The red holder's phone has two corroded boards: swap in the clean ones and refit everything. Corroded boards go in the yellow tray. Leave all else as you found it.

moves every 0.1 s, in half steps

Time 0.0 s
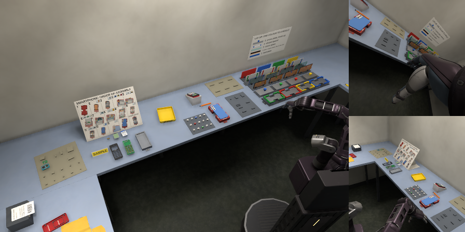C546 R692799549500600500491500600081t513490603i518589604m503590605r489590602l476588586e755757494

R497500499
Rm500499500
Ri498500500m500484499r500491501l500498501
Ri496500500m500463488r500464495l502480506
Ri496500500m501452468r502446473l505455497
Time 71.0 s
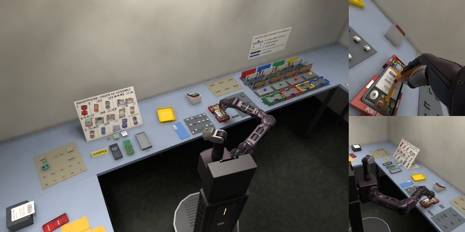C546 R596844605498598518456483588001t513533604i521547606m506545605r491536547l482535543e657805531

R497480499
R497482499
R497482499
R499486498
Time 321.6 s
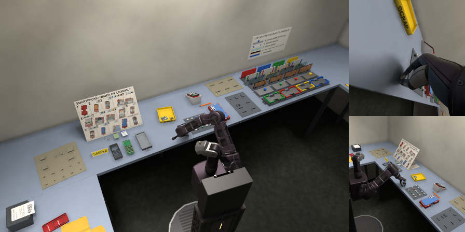C546 R529858551544589511485495599004t512528604i513551606m506537558r491535551l482533547e569780517

R499494498
hold
hold
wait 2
R500498500499498503500
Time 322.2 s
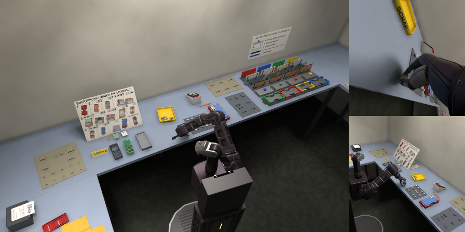C546 R529858551544589511485495599004t512528604i513551606m506537558r491535551l482533547e569780517

R500498500495496504500
R499498498491490510500e526492505
R501498497488486513500
R502496499484480519500
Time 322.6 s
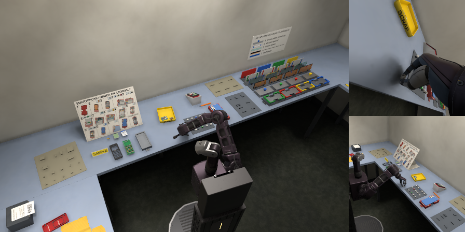C546 R529857551539592509480499598004t512528604i513551606m506537558r491535551l482533547e574779518

R502498499480478521500e574514524
R502498499481476523500e581526530
R502500499482478520500
R502498499482478520500
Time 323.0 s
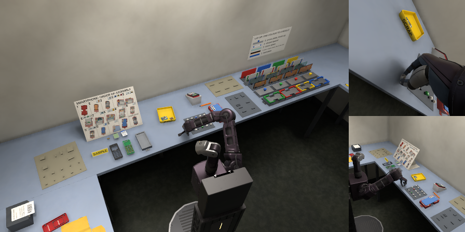C546 R529857551525597502464508593004t512528604i513551606m506537558r491535551l482533547e588782523

R502498499482478520500
R502498499481476523500
R503500501479476523500
R501500502479476523500
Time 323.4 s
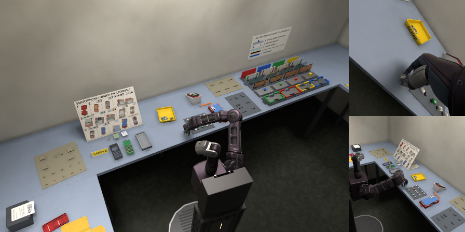C546 R529857551511599491448513585004t512528604i513551606m506537558r491535551l482533547e600788525

R501500502479474523500
R500500500479474523500
R500500500479474523500
R500500500479476523500
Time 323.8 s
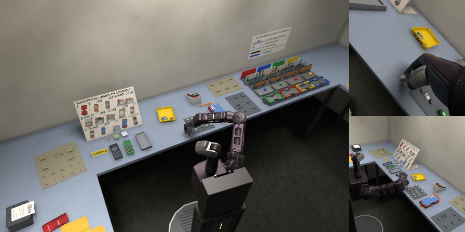C546 R529857551498597478432515572004t512528604i513551606m506537558r491535551l482533547e610796528

R501500502479476523500
R501500502479474523500
R500502500479474523500
R500502500479474523500
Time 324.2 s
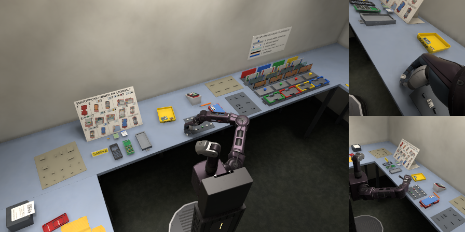C546 R529857551488592462419513557004t512528604i513551606m506537558r491535551l482533547e615807530

R500502500480474525500
R501502502480474525500
R500502500479476523500
R498500501480476521500
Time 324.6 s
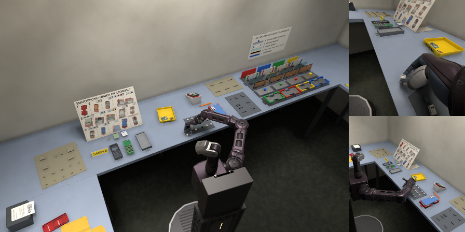C546 R529857551481583447409506541004t512528604i513551606m506537558r491535551l482533547e616819531

R497500499482478520500
R498502501487482516500
R499502498488486513500
R499502498
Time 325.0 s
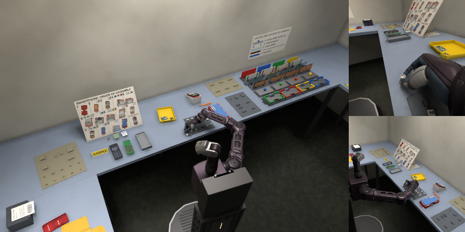C546 R529857551480574436404498529004t512528604i513551606m506537558r491535551l482533547e612826533

R499504498
R499506498
R499506496500500500500
R499506496
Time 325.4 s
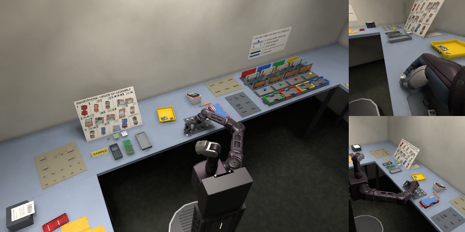C546 R529859551479573435404497527004t512528604i513551606m506537558r491535551l482533547e612827533

R499506498e502494499
Re500494500
Rt499504499
hold
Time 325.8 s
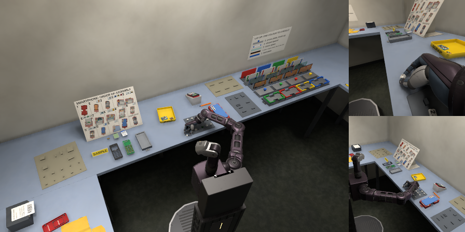C546 R529859551479573435404497527004t514528604i513551606m506537558r491535551l482533547e612826533

hold
Rt498503499i501496499
Rt499501500i500499500
Rt500499500i500501500
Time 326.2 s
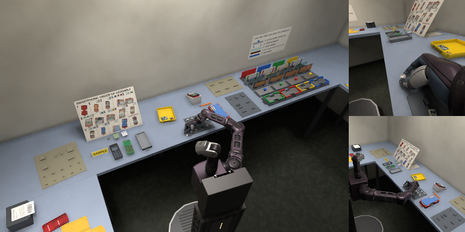C546 R529859551479573435404497527004t514528605i513552606m506537558r491535551l482533547e612826533

Rt500497500i499503500
Rt500494500i500505500
Rt499493500i500506500m500500502r500500502l500500501
Rt499493500i500506500m500499503r500499502
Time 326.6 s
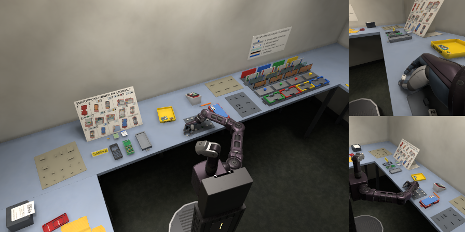C546 R529859551479573435404497527011t514523604i513557606m506537559r491534552l482533547e612826533

Rt498495500r500499503
Rt497496500i499502499m500500502l500500501
R499498498i500499500m500500502r500500502l500500501
Rt498499500i500499500l501500502
Rt499505499i501494499m499500500l501500501
R499496498t500507499i501494499m500500498r500500498l501500499
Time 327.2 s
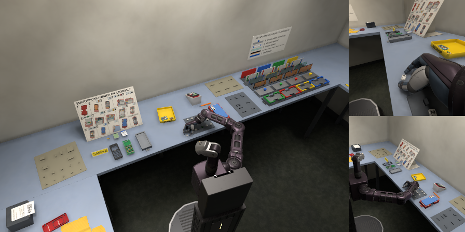C546 R529859551480573435404498527014t513520604i513557605m505536562r491534555l482533549e612826533

R497492497m500500497l500500498
R497486497m500500497
R499482496t499496501i499504501m500500502r500500502l500500502
R499480498m500500502r500500502l500499502
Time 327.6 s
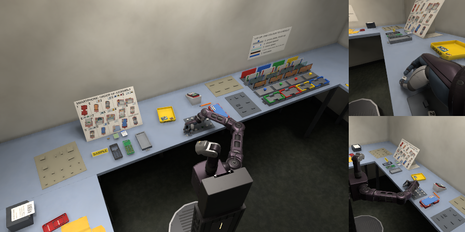C546 R529857551479573435404497527006t513526603i514553605m505536559r491534553l482533548e612825533

R499486498503506497500m500501503l500500501
R499492498506512493500r500500501l500500501
R500496496508520488500
R500494494507526486500m500500501
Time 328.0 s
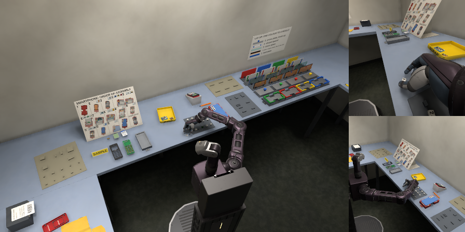C546 R529855551478576439406500534013t513522604i513557605m505537562r491533555l482533550e614822532

R500494494509528486500
R499494496510528487500
R499494496510528487500
R499492496509528486500e509452490
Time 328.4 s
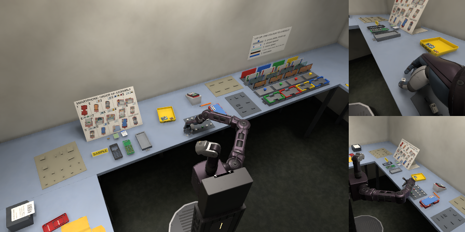C546 R529855551474582448415506552013t512522604i513557605m505537563r491533556l482533550e619816530

R500492496510530483500e504440488
R500492496512532482500
R498494494512534482500
R498492494512534482500
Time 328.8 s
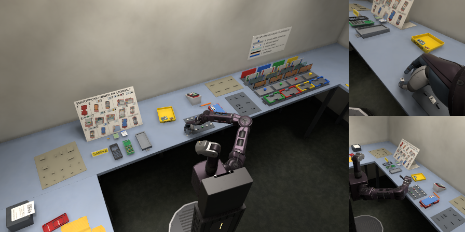C546 R529854550474588460429510570013t512522604i513557605m505537563r491533556l482533550e619804527

R498492494512534480500
R498492494512536480500
R496494495512536480500
R496494495512536482500
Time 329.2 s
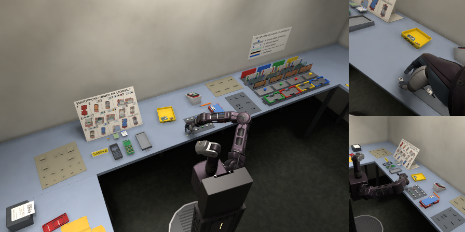C546 R529853550478594474449512585013t512522604i513557605m505537563r491533556l482533550e613791524

R498494494512534482500e462464491
R498492494514534481500
R496492495512534482500
R496494495512536480500
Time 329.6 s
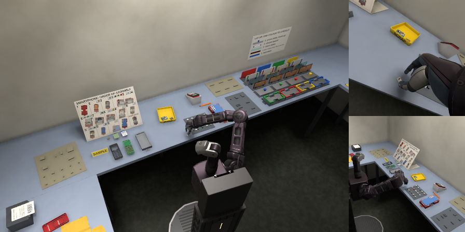C546 R529852550485598487471509595013t512522604i513557605m505537563r491533556l482533550e605784522

R496494495512536480500
R497494497512534482500
R497494497511528485500
R497496497508522488500
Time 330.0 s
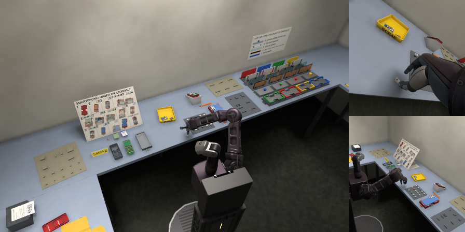C546 R528851550495600497495503600013t512522604i513557605m505537563r491533556l482533550e594779520

R499498496505518490500
R499498496503514492500
hold
hold
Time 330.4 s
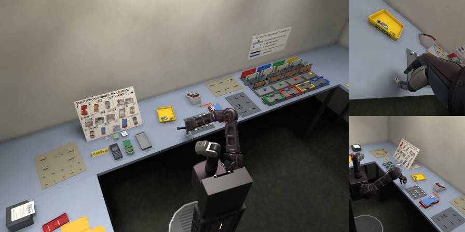C546 R528850550500600500504500600013t512522604i513557605m505537563r491533556l482533550e589777519

hold
Rt500499500i500502500
Rt500492501i500507501
Rt500483502i499517502
Rt500473500i499527499
